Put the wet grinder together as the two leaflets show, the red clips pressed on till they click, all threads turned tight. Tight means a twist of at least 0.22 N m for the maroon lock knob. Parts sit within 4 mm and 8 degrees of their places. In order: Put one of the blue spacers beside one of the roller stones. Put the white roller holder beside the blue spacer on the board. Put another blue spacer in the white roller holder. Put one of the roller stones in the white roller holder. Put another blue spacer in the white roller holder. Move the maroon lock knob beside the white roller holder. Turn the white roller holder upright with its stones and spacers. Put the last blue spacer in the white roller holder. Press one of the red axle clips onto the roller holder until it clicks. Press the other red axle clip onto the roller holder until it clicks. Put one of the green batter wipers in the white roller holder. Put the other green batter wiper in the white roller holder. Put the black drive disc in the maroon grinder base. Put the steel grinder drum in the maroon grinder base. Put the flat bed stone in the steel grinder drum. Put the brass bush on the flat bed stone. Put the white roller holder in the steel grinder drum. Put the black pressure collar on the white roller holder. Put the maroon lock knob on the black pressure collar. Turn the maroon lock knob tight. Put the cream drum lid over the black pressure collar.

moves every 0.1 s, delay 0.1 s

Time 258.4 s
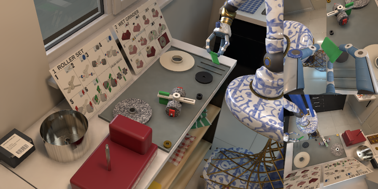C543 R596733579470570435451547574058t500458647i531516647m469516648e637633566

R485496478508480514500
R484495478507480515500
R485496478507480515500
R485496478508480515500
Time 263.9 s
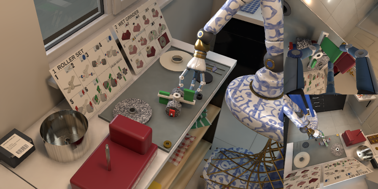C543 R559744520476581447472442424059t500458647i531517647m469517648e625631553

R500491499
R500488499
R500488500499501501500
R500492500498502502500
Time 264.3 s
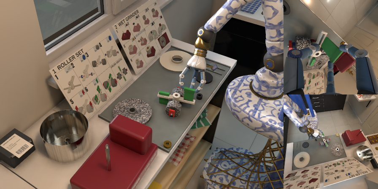C543 R558740520476581446472441424059t500458647i531517647m469517648e628629550

R500497500498503502500
hold
R500500500499501501500
hold
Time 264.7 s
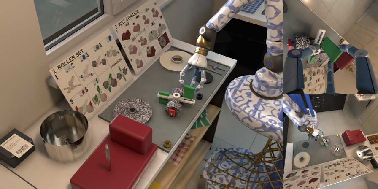C543 R558739520473579445471439426059t500458647i531517647m469517648e629629550

hold
hold
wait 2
R500500500501499499500
R500500501502498498500
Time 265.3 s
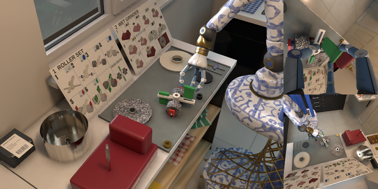C543 R558739520472578445471438427059t500458647i531517647m469517648e629629550

R500501501503497497500
R500501501504497497500
R500501501504496497500
R501502501504496497500
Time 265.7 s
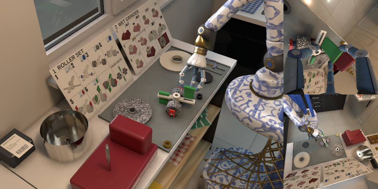C543 R558739520477582447471442423059t500458647i531517647m469517648e628629549

R500504501503497498500
R500505501502499499500
R501504500
hold
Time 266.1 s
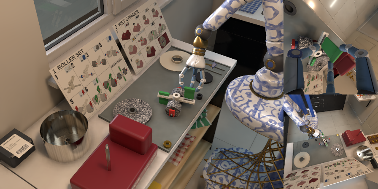C543 R559741521482585450473447420059t500458647i531517647m469517648e626629549

R500500500
hold
hold
R500502500500499500500
R500504500
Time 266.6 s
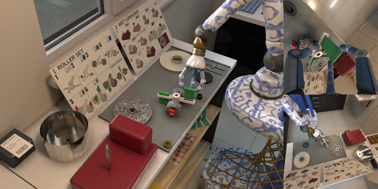C543 R559742521482585450473447420059t500458647i531517647m469517648e625630549

R499505499
R500504498
R501504499498500500500
R501504502496500501500
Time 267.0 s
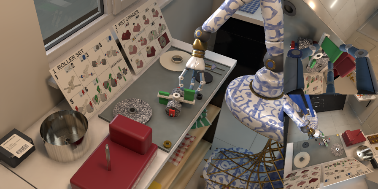C543 R559743520482585450474447420059t500458647i531517647m469517648e624630550

R501503504494500502500
R501503505494500502500
R502503505494500502500
R502503505493501502500
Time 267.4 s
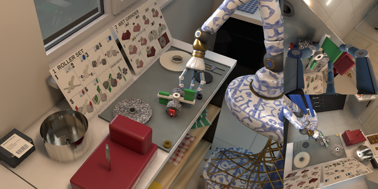C543 R559745522480580443475440424059t500458647i531517647m469517648e623632556

R501503505493501503500
R501503504494500503500
R501504503496500502500
R501505502497500500500
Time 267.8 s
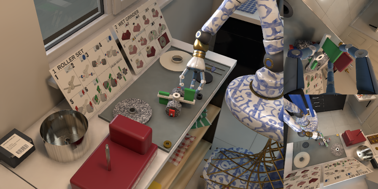C543 R560746523477573436477432431059t500458647i531517647m469517648e623636564

R501504501
R500503501
hold
hold
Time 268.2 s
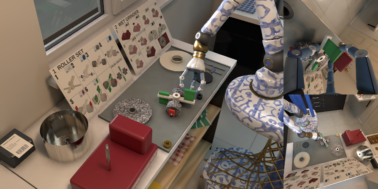C543 R560748524477572434477431432059t500458647i531517647m469517648e622638566

R500500500
hold
hold
R500504500
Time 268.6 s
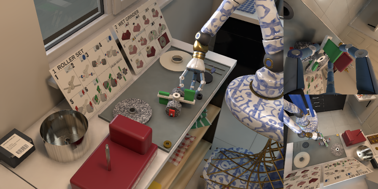C543 R560748524477572435477431432059t500458647i531517647m469517648e622638566

R500508500
R500512500
R501515500
R501516500
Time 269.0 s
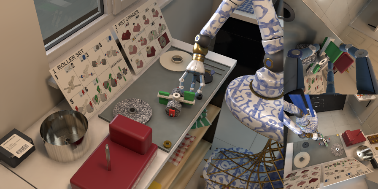C543 R560753524477572434477431432059t500458647i531517647m469517648e620641570

R500515500
R500512500
R500509500
R500505500
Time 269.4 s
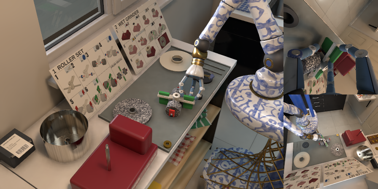C543 R560758524477572434477431432059t500458647i531517647m469517648e617645574

hold
hold
hold
Ri498499499m502499499
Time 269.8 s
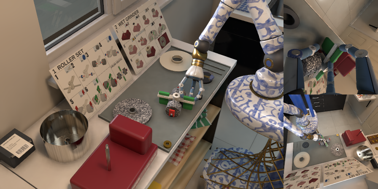C543 R560759524477572435477431432059t500458647i531517647m469517648e617646574

Ri499500500m501500500
Rt500499500i500501500m500501500
Rt500498500i500501500m500501500
Rt500497500i501501500m499501500
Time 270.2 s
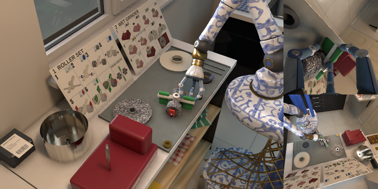C543 R560759524477572435477431432062t500457647i533518648m467518648e617646574

Rt500497500i502502500m498502500
Ri502502500m498502500
Rt500501500m498502500
Rt500502500m498502500
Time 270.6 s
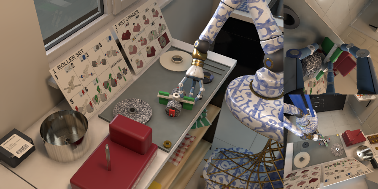C543 R560759524477572435477431432066t500455647i535519648m466519648e617645574

Rm498502500
Rt500502500m498501500
Rt500501500
Rm498501500
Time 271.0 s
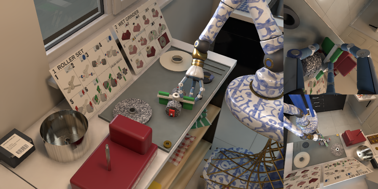C543 R560759524477572435477431432066t500457647i535519648m465520648e617645574

hold
hold
R500499500
R501496502m498500500
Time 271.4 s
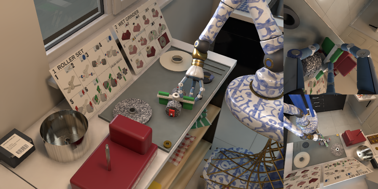C543 R560759524477572435477431432066t500457647i535519648m465520648e617645574

R502492505
R503488509
R504485511i502501500
R504487510i502502499m499501499
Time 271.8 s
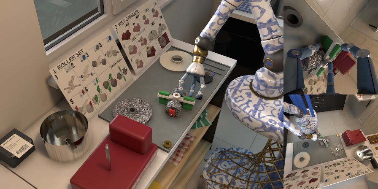C543 R561754527477572435477431432067t500457647i535520648m463520648e621642572

R502491507m500501499
R501495503t500501500
R500498501
R500500500
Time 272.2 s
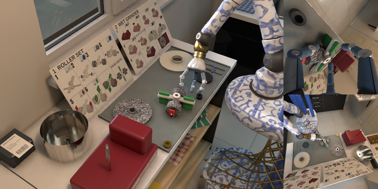C543 R562751529477572435477431432069t500458647i537521647m463521647e623640570

Ri499500500m501500500
Rt500490500i510506500m490506500
Rt500481500i518510500m482510500
Rt500480499i518510499m482510499
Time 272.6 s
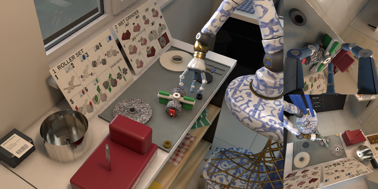C543 R562751529477572435477431432087t500449647i545526647m455526647e622640570

Rt500475496i513508499m486508499
Rt500474494i509505500m490506500
Rt500477493i507504500m493504500
Rt500484494i506503500m495503500
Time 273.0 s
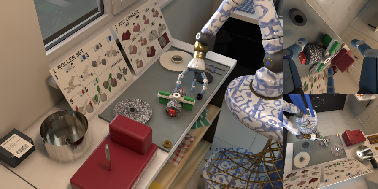C543 R562751529477572435477431432127t500421643i558534647m441534647e622640570

Rt500488496
Rt500492497
Rt500493497
Rt500493496
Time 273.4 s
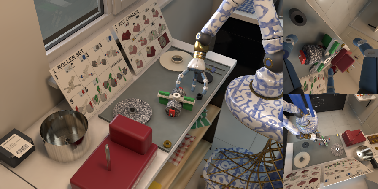C543 R562751529477572435477431432142t500406637i563536647m438536647e622640570

Rt500493496
Rt500492496
R501499501t500491495
R504498506502501499500t500491494
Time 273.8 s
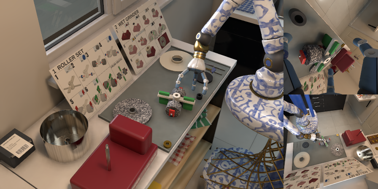C543 R562751529477572435477431432142t500397632i563536647m437536647e622640570

R507496513504502498500t500493495
R513492524508504496500
R519490534511505494500
R523491541513506493500t500500499
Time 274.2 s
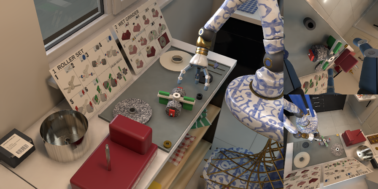C543 R566749537477578442471438427142t500388627i563536647m437536647e626636566

R524493545514507492500
R525496546515508491500
R525500546515508491500
R525504546515507491500
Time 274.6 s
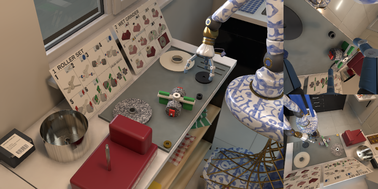C543 R576747556482590462456457421142t500389626i563536647m437536647e633629555

R525509546515507491500
R524515544515507491500
R523519542515507492500
R519523537513506493500
